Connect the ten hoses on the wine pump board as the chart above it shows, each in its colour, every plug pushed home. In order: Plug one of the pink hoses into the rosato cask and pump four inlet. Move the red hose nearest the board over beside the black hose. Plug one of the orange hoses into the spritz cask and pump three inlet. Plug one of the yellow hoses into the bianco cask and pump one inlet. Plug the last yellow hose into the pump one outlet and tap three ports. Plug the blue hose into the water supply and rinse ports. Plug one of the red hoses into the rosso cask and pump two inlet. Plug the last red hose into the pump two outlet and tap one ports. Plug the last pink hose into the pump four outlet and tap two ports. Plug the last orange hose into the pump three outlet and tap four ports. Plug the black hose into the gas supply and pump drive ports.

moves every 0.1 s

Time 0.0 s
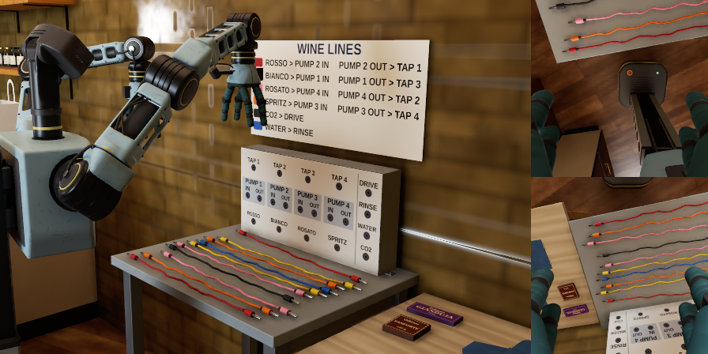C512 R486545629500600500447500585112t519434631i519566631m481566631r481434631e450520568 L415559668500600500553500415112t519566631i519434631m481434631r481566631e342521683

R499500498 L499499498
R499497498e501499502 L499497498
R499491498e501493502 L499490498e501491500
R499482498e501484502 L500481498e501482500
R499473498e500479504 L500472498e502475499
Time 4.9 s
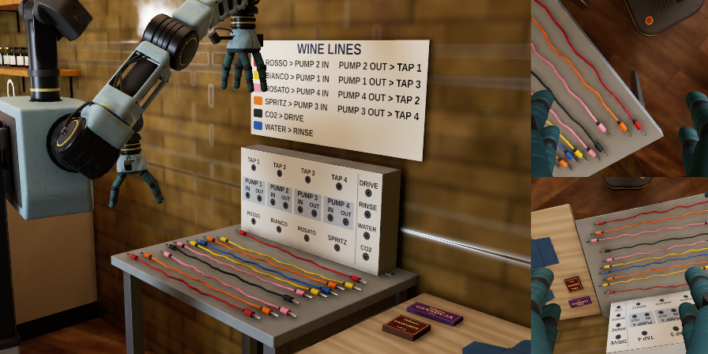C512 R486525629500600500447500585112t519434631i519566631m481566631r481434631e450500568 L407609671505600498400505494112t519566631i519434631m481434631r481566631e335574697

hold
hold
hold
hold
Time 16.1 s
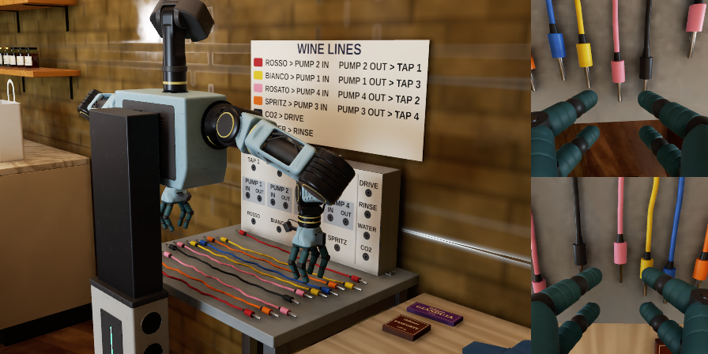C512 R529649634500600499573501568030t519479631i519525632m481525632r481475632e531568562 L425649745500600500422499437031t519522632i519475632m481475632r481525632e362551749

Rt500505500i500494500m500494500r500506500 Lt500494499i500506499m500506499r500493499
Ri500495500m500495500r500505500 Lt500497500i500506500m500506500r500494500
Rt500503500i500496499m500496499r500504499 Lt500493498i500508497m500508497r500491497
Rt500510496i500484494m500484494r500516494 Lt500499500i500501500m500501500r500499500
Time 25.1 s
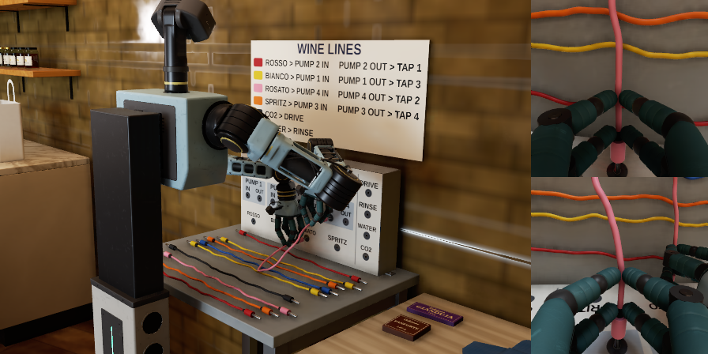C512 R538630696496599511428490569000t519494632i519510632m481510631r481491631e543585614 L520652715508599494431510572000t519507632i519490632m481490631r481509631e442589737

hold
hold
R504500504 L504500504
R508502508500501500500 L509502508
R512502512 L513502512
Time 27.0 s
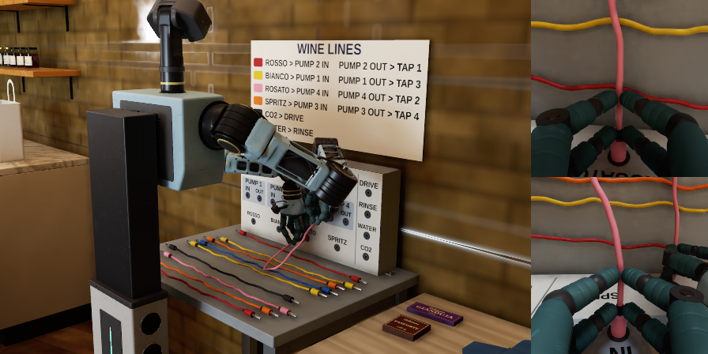C512 R542630700496599511429490570000t519493631i519509631m481510631r481490631e543585619 L525652719509599493432511572001t519508631i519491631m481490630r481510631e446587735

R494492494t500490499m500506500r500493500 L493492495t500509500i500492500r500507500
R488481487499500501500t500495500m500506500r500494501 L485481490t500506501i500494501m500495501r500506501
R480471478498500501500m500502500 L474470484500500501500t500502501
R472465469497501501500r500499500 L464462479500499502500m500499500r500501500
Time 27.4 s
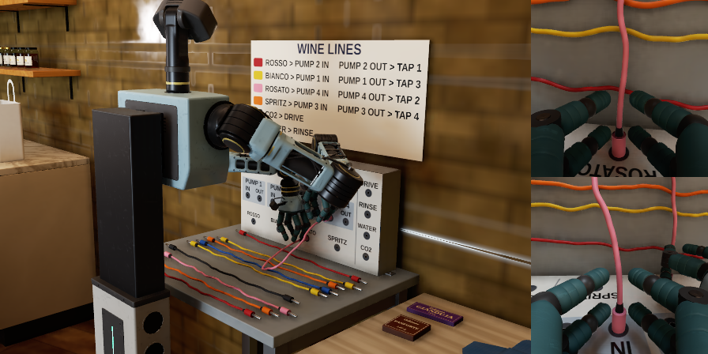C512 R540626698495599510429490570016t519484631i519516631m481516631r481483631e544584616 L522648717508599493432511572016t519516631i519484631m481484631r481516631e442588738

R471471464496505501500t500501500m500499500r500501500 L456460482500495503500t500499500r500499500
R475482462496511501500 L450461490501490503500m500501500
R481493463496516501500 L447463501501485503500
R486502463496520501500 L445465509501481503500e462494524
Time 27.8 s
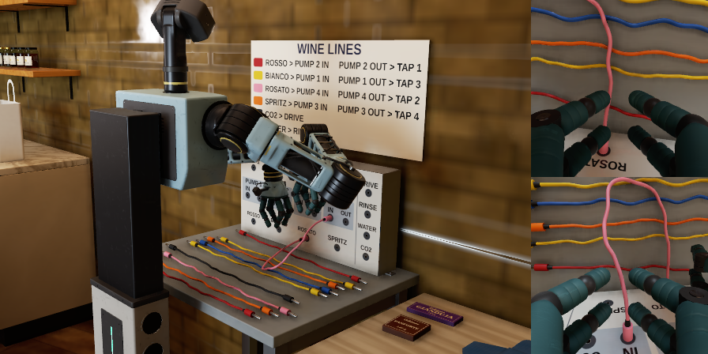C512 R532618685496600507436492577015t519485631i519516631m481516631r481484631e545583608 L507635712507600495425509566015t519516631i519484631m481484631r481516631e433588745

R489506464497522500500 L444468514500479503500
R490508465497523500500 L443471517501478503500
R492507466498523500500 L443476517501478503500
R493506467498523500500 L444481518501478504500
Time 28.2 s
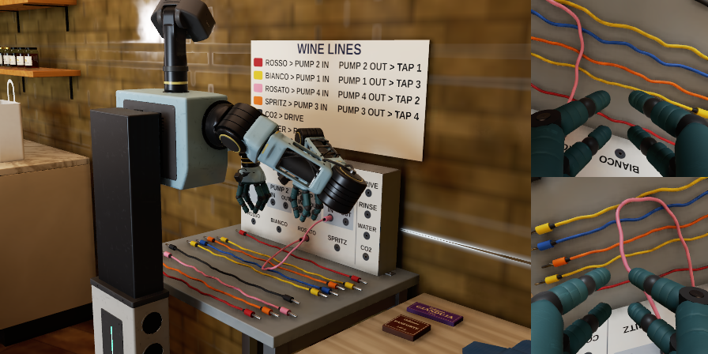C512 R529620674498600506458494590015t519485631i519516631m481516631r481484631e544583598 L489625718507600498412507546015t519515631i519484631m481485631r481516631e418586752

R495504468497523500500 L444487518500478504500
R497502469497523500500 L445493519500478504500
R497502470497523500500 L445498519500478503500
R498504470497523500500 L445502519501478503500
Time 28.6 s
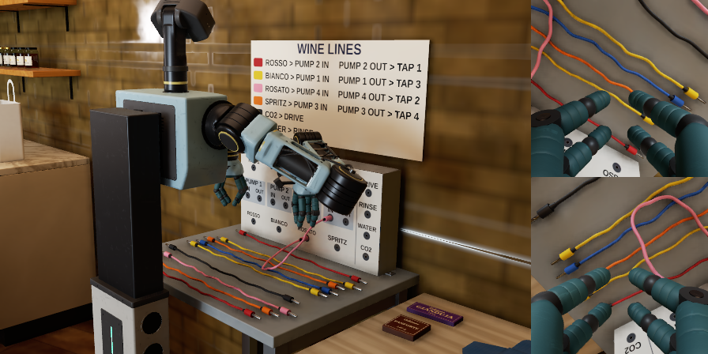C512 R528622664499600504483496598015t519485631i519516631m481516631r481484631e542581588 L471622724504600499403504523015t519515631i519484631m481485631r481516631e401583755

R497509470497523500500 L445507519501478503500
R498514469497523500500 L445514519500478503500
R498519471498521500500 L449519518500480503500
R498521474498519500500 L455521515500483503500
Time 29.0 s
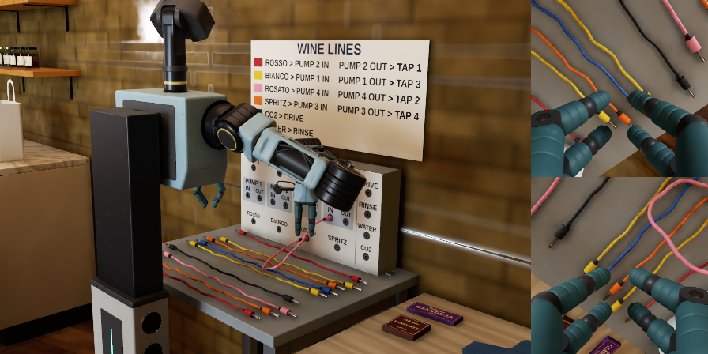C512 R527626654500600501509499600015t519485631i519516631m481516631r481484631e540576578 L453626730502600500400502498015t519515631i519484631m481485631r481516631e380574755

R498518481499514500500 L467517511500487502500
R499511489499508500500 L481511507
hold
R500501498
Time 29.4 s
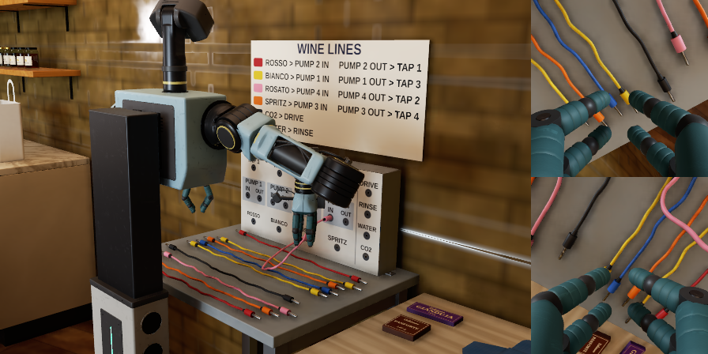C512 R527630649500600500521500598015t519485631i519516631m481516631r481484631e539573574 L445630733500600500401500487015t519515631i519484631m481485631r481516631e372567753

hold
hold
hold
hold
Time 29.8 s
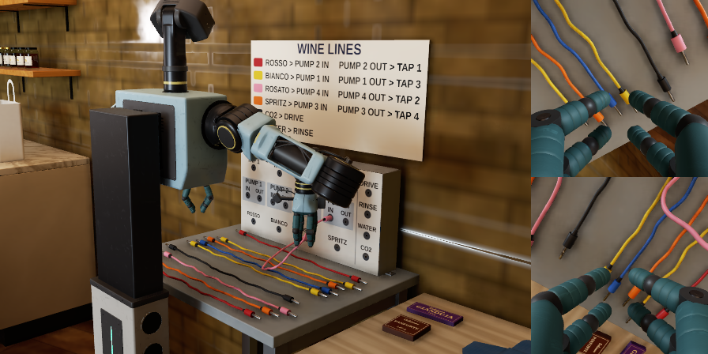C512 R527630649500600500521500598015t519485631i519516631m481516631r481484631e539573573 L445630733500600500401500487015t519515631i519484631m481485631r481516631e372567753

hold
L499500498
hold
hold
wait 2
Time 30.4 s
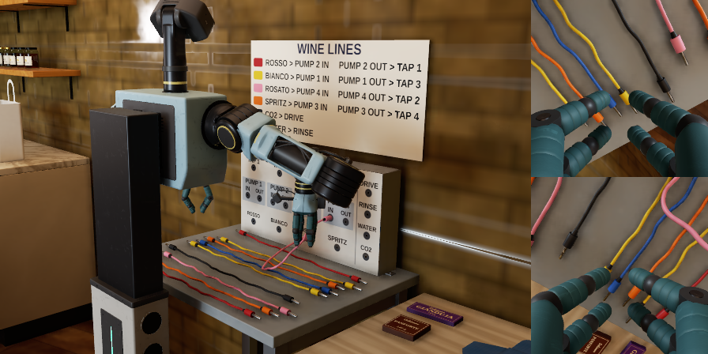C512 R527630649500600500521500598015t519485631i519516631m481516631r481484631e539573574 L445630733500600500401500487015t519515631i519484631m481485631r481516631e372567753

R506503501500504500500 L502504504500505500500
R514507503500508500500 L506508509500510500500
R523511506500513500500 L509513514500516500500
R529513507500516500500 L511515517500520500500
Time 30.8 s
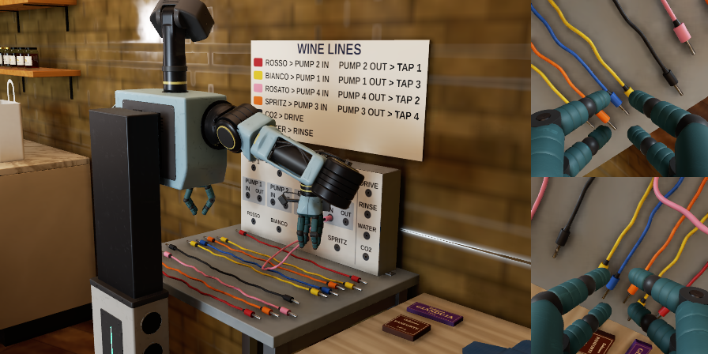C512 R532633650499600500531500595015t519485631i519516631m481516631r481484631e539574574 L447633736500600499400500499015t519515631i519484631m481485631r481516631e373569753

R532513508500517499500 L512516520500522500500
R532513508500518499500 L512516520501522500500
R532511507500518499500 L512515520501522500500
R533510507501518499500 L512514520501522500500
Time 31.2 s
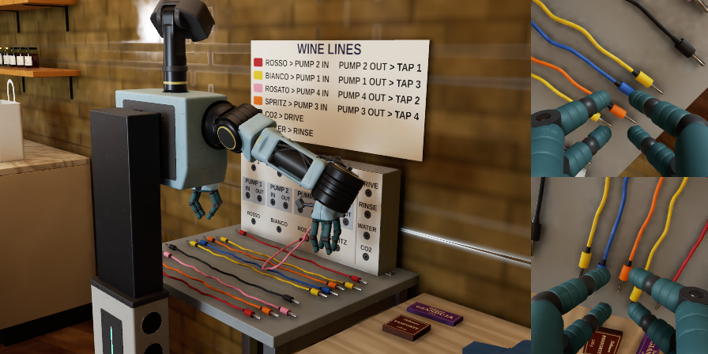C512 R543637653499600499549501587015t519485631i519516631m481516631r481484631e539577577 L451639743499600500403499524015t519515631i519484631m481485631r481516631e376572753

R533508507501517499500 L512512521500523500500
R533507508501517499500 L512511521500523499500
R533507507500517499500 L512511521500523499500
R533509507500518499500 L512513522501522499500
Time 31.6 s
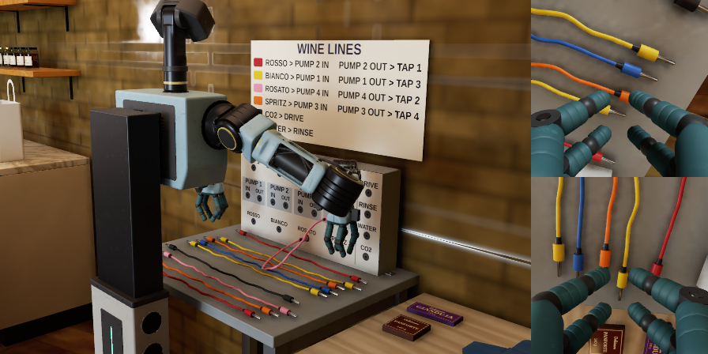C512 R554640656499600500566500576015t519485631i519516631m481516631r481484631e539580580 L456643750500600499413500549015t519515631i519484631m481485631r481516631e380575754

R533513507500518499500 L512516522501522500500
R533518507500518499500 L512520522501522500500
R530521507500516499500 L511523520500520500500
R526522505500513499500 L510523517500517500500
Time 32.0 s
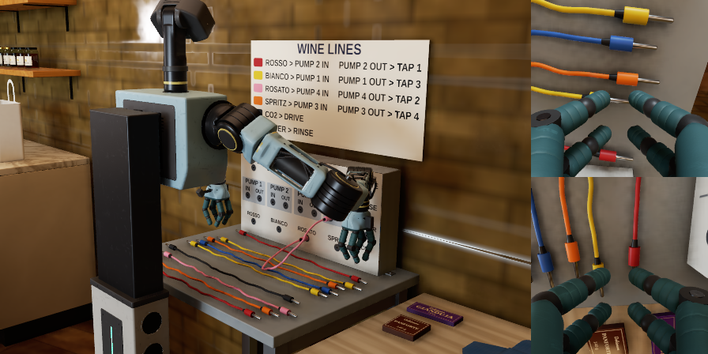C512 R565646659499600499579501561015t519485631i519516631m481516631r481484631e540584586 L460650757499600499427500568015t519515631i519484631m481485631r481516631e385578754

R516516503500509499500 L506516511501512499500
R508509501 L503508505501506499500
hold
hold
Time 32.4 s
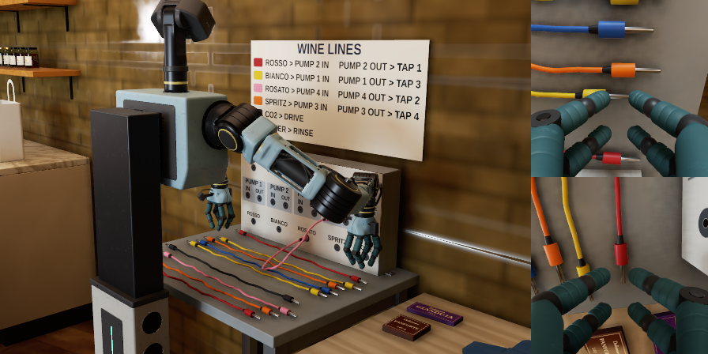C512 R568649659500600499583501556015t519485631i519516631m481516631r481484631e539586589 L461653760500600500432500574015t519515631i519484631m481485631r481516631e387580754

hold
hold
L512499502
L526499505
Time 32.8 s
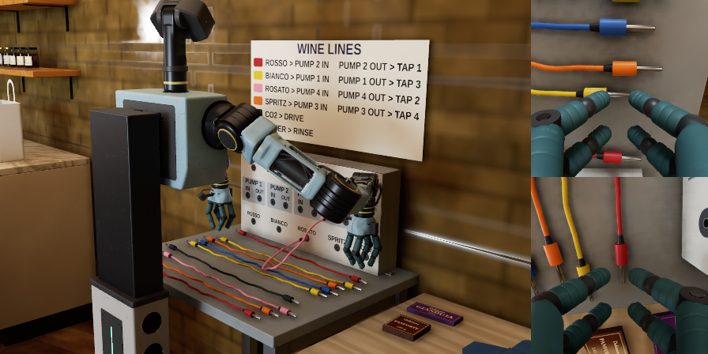C512 R568649659500600499583500556015t519485631i519516631m481516631r481484631e539586589 L463653760500600500432500574015t519515631i519484631m481485631r481516631e387580754

L541500508501500499500
L548502509502500498500
L550505510503500497500
L546509511503500497500
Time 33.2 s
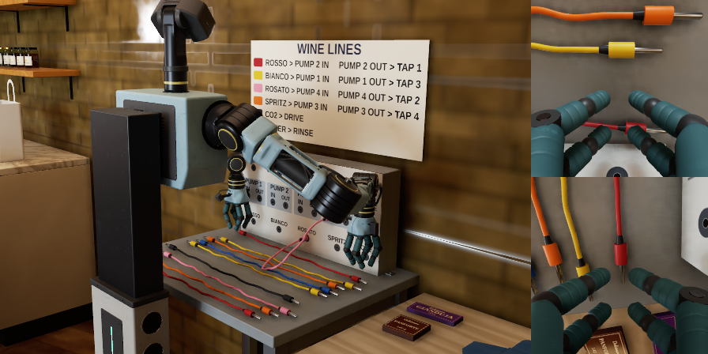C512 R568649659500600499583500556015t519485631i519516631m481516631r481484631e539586589 L478654763501600501432500574015t519515631i519484631m481485631r481516631e401585754

R499499499 L536515511503500497500
L524520510
L513521507
L504518503
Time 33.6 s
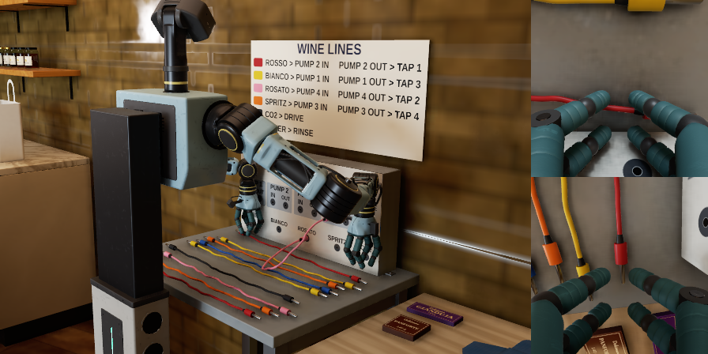C512 R568649659500600500583500556015t519485631i519516631m481516631r481484631e539586589 L487660766503600503432500574015t519515631i519484631m481485631r481516631e411588752

L497511498e502502499
L491506493500500500500e495499501
L486502487499500501500
L482500484498500502500
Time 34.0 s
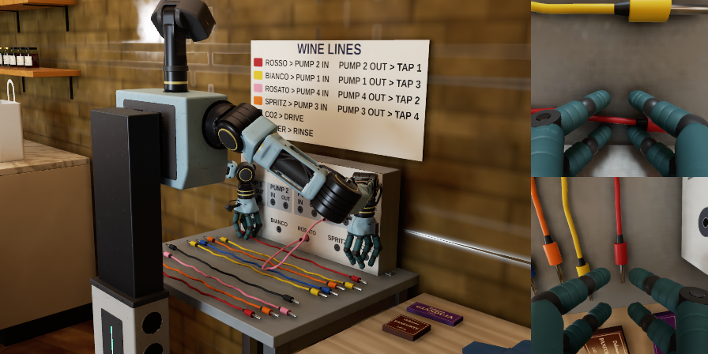C512 R568649659500600500583500556015t519485631i519516631m481516631r481484631e539586589 L484663764502600503433500574015t519515631i519484631m481485631r481516631e410588751

L481500483497500502500
L483499485498499502500
L488492489498497502500
L493486493499493501500
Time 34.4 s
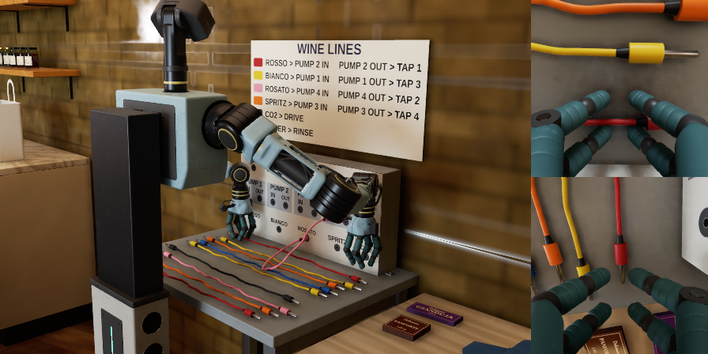C512 R568649659500600500583500556015t519485631i519516631m481516631r481484631e539586589 L479662759500600501431500572015t519515631i519484631m481485631r481516631e405588752

L495481497499487501500
L496482500500481500500
L495486502500477500500
L495491503500476500500
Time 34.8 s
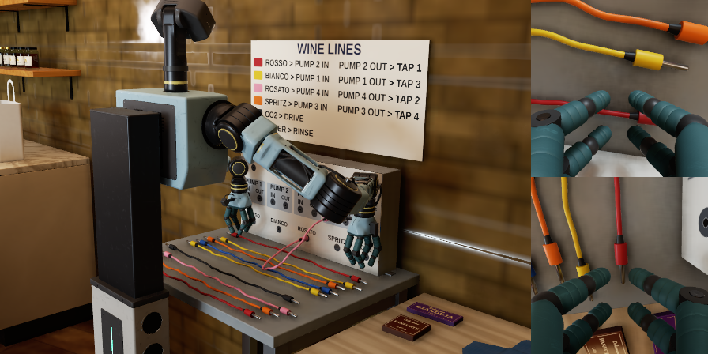C512 R568649659500600500583500556015t519485631i519516631m481516631r481484631e539586589 L478656759500600500417500556015t519515631i519484631m481485631r481516631e403587752

L494494504500476500500
L495495505500476500500
L495495506500475500500
L495495506500475500500
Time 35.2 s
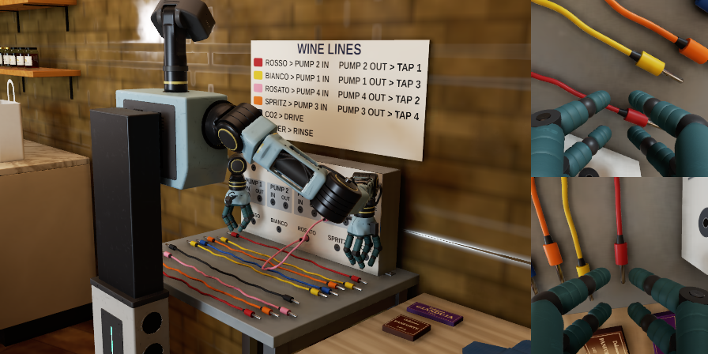C512 R568649659500600500583500556015t519485631i519516631m481516631r481484631e539586589 L476655761500600500405500531015t519515631i519484631m481485631r481516631e401587752

L495495506500475500500
L496495506500476500500
L496495506500476500500
L496495507500476500500
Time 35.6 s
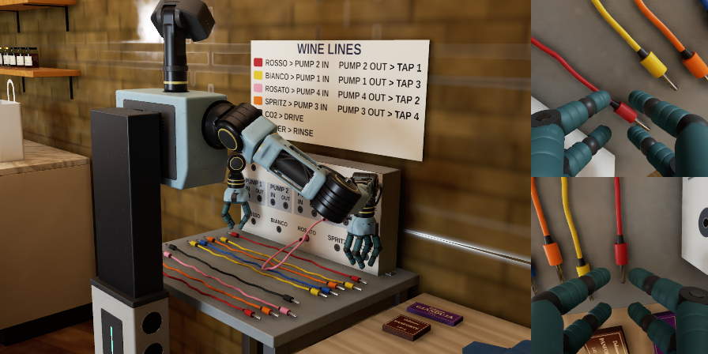C512 R568649659500600500583500556015t519485631i519516631m481516631r481484631e539586589 L475653763500600500400500507015t519515631i519484631m481485631r481516631e400588752

L495495507500475500500
L495495507500475500500
L495495508500475500500
L495496508500476500500
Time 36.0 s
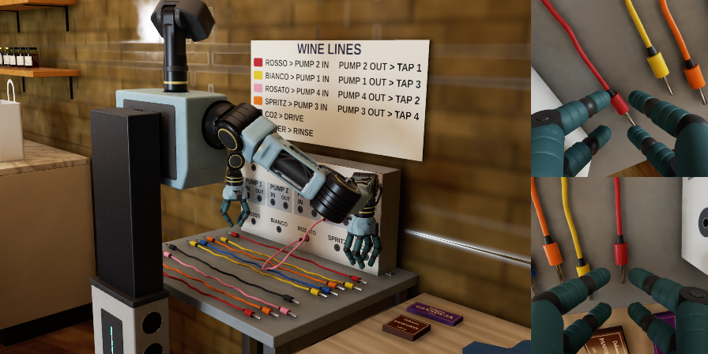C512 R568649659500600500583500556015t519485631i519516631m481516631r481484631e539586589 L474652766500600500403500475015t519515631i519484631m481485631r481516631e399588752

L495496508500476500500
L495496508500476500500
L495495509501475500500
L495495509501476500500e498498502
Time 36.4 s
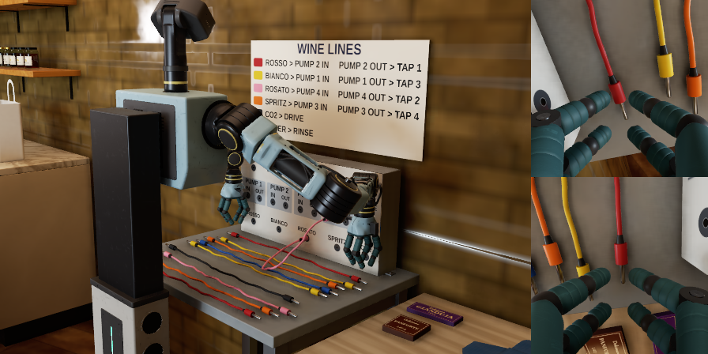C512 R568649659500600500583500556015t519485631i519516631m481516631r481484631e539586589 L473650769500600500414500449015t519515631i519484631m481485631r481516631e398588751

Re502498500 L495495509500478500500
L496496507500481500500
L497497505500487500500
hold
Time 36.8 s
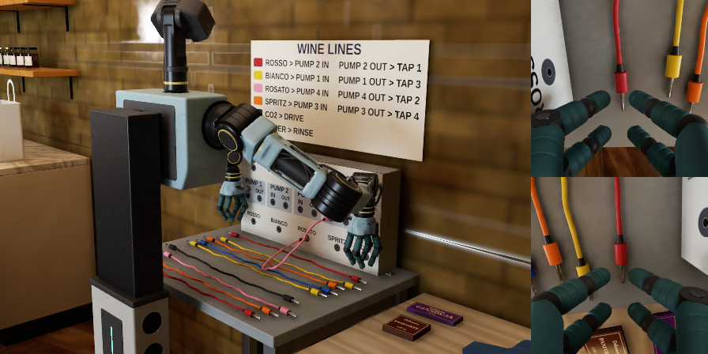C512 R568649659500600499583500556015t519485631i519516631m481516631r481484631e540585589 L471649772500600500426500433015t519515631i519484631m481485631r481516631e398587752

hold
hold
hold
R495504507501498500500 L504504493500498499500
R490508515501497500500 L510509486500496499500
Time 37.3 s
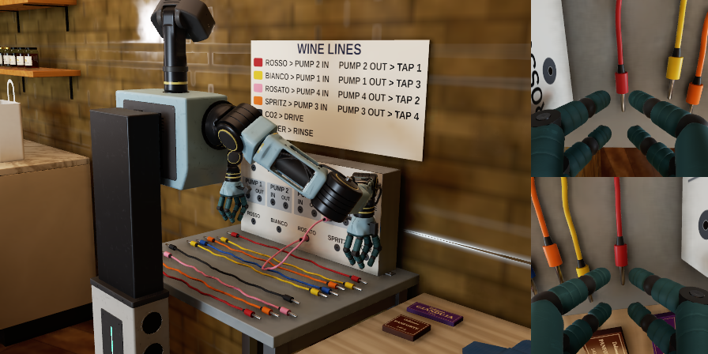C512 R568650660500600500582500557015t519485631i519516631m481516631r481484631e540585589 L472650771500600500427500431015t519515631i519484631m481485631r481516631e398588752

R484514523501495500500 L516515479500495499500
R482516527500495500500 L519517477500495500500
R482518526 L519519478500496500500
R483518523 L517518481
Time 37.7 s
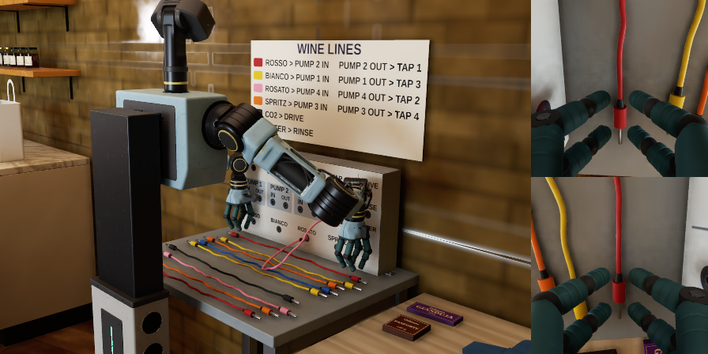C512 R562655669500600500579500561015t519485631i519516631m481516631r481484631e539590596 L478656764500600500431500428015t519515631i519484631m481485631r481516631e403592749

R486519516 L512519486
R491519510 L507519491
R495517504 L503517495
R497514501 L501513497
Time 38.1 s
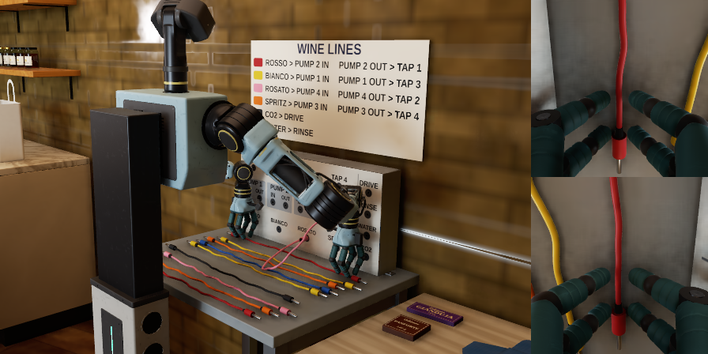C512 R560662673500600500579500561015t519485631i519516631m481516631r481484631e537593600 L481662761500600500431500427015t519515631i519484631m481485631r481516631e407594747

hold
R499504499 L499503499
hold
Rt500504500i500496500m500495500r500505500 Lt500495500i500505500m500505500r500495500
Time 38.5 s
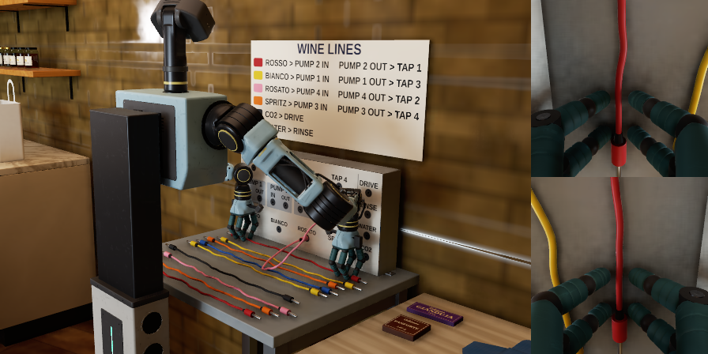C512 R559663672500600500579500561015t519485631i519516631m481516631r481485631e536594600 L481663761500600500431500427015t519515631i519484631m481485631r481515631e407595746

hold
Rt500505500r500505500 Lt500495500i500505500m500505500r500495500
Rt500505500i500496500m500495500r500505500 Lt500495500i500505500m500505500r500495500
Rt500505500i500496500m500495500r500505500 Lt500495500i500505500m500505500r500495500
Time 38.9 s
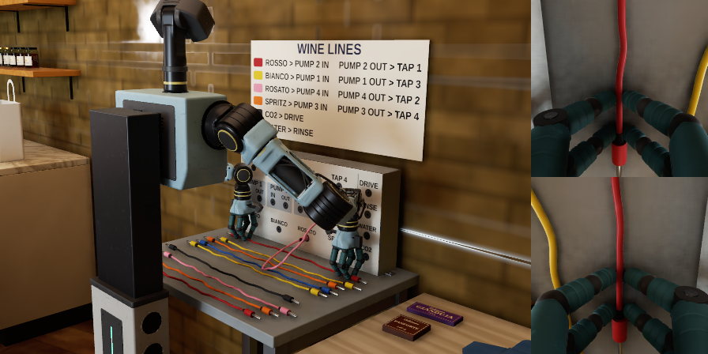C512 R559663672500600500579500561006t519490631i519512631m481511631r481489631e536594601 L481663761500600500431500427004t519510631i519489631m481489631r481511631e407595746

Rt500505500m500499500r500501500 Lt500495500i500505500m500500499r500499500
Rt500505500i500496501m500500499 Lt500494499i500506499m500500499r500500499
Rt500506499i500495500m500500499r500500499 Lt500493499i500507499r500500499
Rt500506500i500494500 Lt500497498i500504498m500502499r500497499
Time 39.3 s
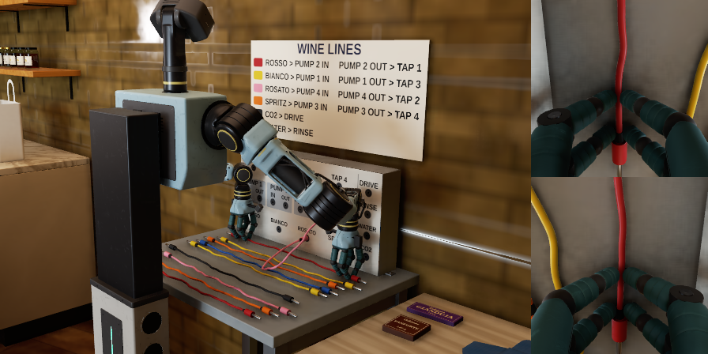C512 R559663672500600500579500561002t519493632i519511632m481511631r481489631e537594601 L481663761500600500431500427002t519508633i519490633m481489631r481511631e407595747

Rt500507499i500493499 Lt500493496i500510495m500508497r500491497
Rt500506497i500492497m500495498r500506498 Lt500489494i500517492m500514494r500485494
Rt500510494i500485493m500488495r500513495 Lt500486493i500520490m500518492r500482491
Rt500514492i500479489m500482492r500518492 Lr500483492
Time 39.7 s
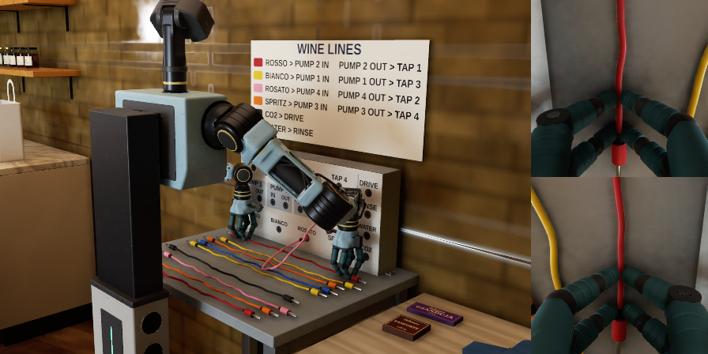C512 R559663672500600500579500561001t519493632i519510632m481510631r481491631e537594600 L481663761500600500431500427001t519508632i519491632m481490631r481509631e407595746

Rt500515493
hold
hold
hold
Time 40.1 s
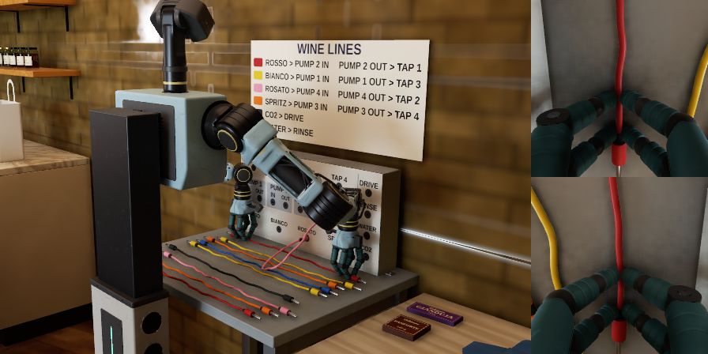C512 R559663672500600500579500561000t519493632i519509632m481510631r481491631e537594601 L481663761500600500431500427001t519508632i519491632m481490631r481509631e407595747

R499494500 L500493500
R498486499 L499486499
R492476496501499500500t500513494i500482492m500486494r500514494 L492476494t500487495i500517493m500514494r500485494
R482472489t500509496i500488495m500491497r500509497 L482472488t500491496i500512495m500509496r500490496
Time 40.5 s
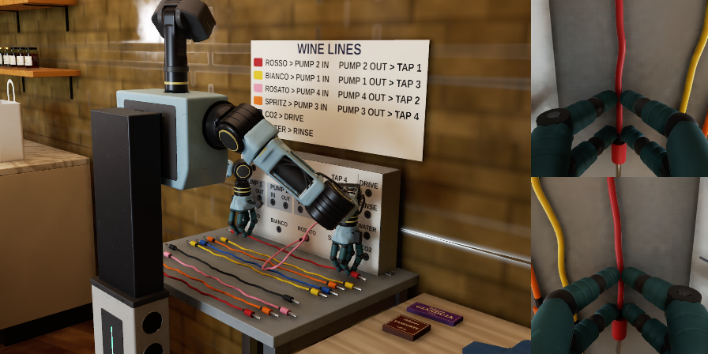C512 R558658672500600501579500562000t519493632i519510632m481510631r481491631e537593599 L480658760500600500431500427001t519508632i519490632m481490631r481509631e406594747

R467475480500498500500 L465475478500501500500t500491497m500509497
R454481472500497500500 L452481471500502500500t500490496i500514494m500511496r500489495
R445487467499497500500 L442488465500503500500t500489495i500515493m500512495r500487494
R442490464499497500500 L439490463499503500500t500488495i500517493m500514494r500486494e443476501
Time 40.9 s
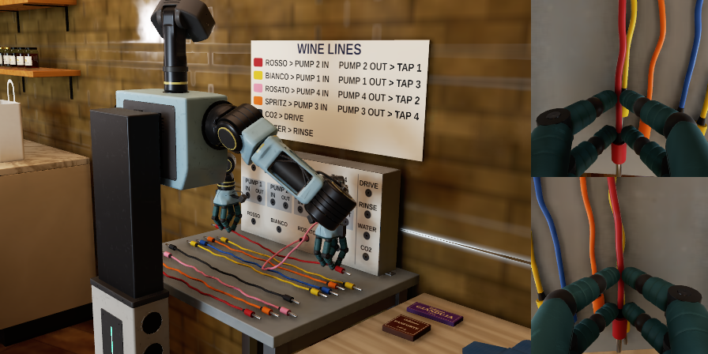C512 R546652665501600501577499564001t519493632i519510632m481510631r481491631e536590588 L468652753501600501430501429001t519508632i519490632m481490631r481509631e391591748

R441491464499497501500 L438491462499503501500t500487494i500518492m500515493r500484493e445469501
R442492464499497501500 L438492462499503501500i500520491m500517492r500483492
R444496466500497501500 L441496463499503501500t500486493i500520490
R449501469500497501500 L446501467499503501500
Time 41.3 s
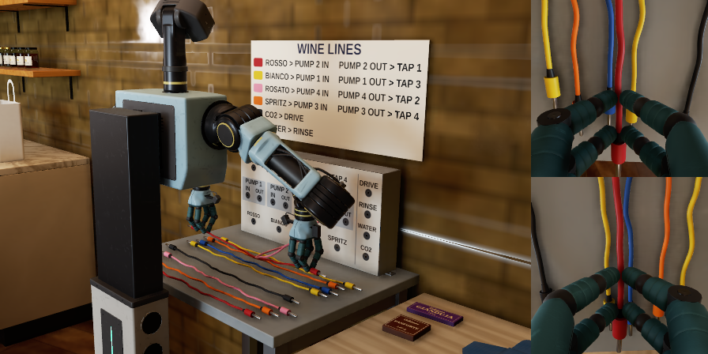C512 R525650652501600501575498566001t519493632i519510632m481510631r481491631e534585577 L446650739501600501427502431001t519507632i519490632m481490631r481509631e373579748

R460510476 L458510474
R473519483499498501500 L471519482
R485525491e495505498 L485525490t500488494i500517492m500514493r500485493
R494527496i500489495m500492496r500508496 L493526496t500491496i500512495m500510496r500490496
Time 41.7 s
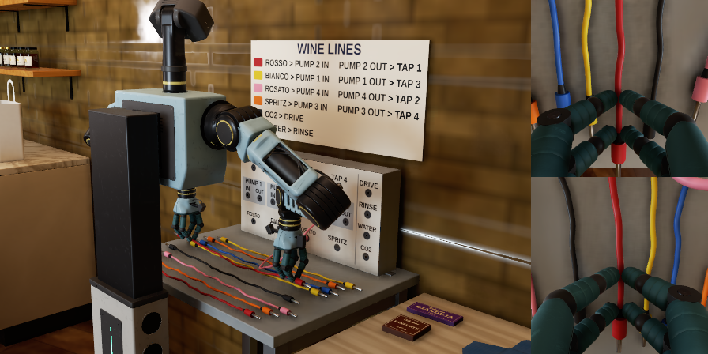C512 R517655647500600501573499568001t519493632i519510632m481510631r481491631e531585573 L437655733501600500426501432001t519507632i519490632m481490631r481509631e366573747

R498524498i500488495m500491496r500509496 L497524498t500492496m500509496r500491496
R499520499 L499520498t500491495i500513494m500510495r500489495
R499513499 L499513498t500489495i500515493m500512494r500487494
Lt500488495i500517493m500514494r500486494
